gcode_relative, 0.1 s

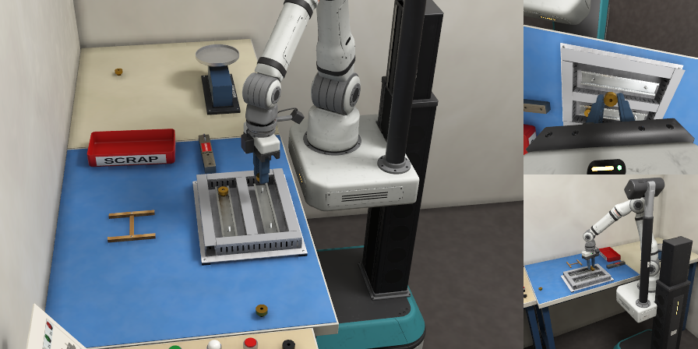R 312 312 959, 0 0 -100, -25 97 0, 24. Base. Camera 529 1731 1959, -12 -81 -57, -99 15 0

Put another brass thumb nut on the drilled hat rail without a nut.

G91 G1 X-3.0 Y-13.7 Z-11.5 A0.0 B0.0 C5.3 S0.0
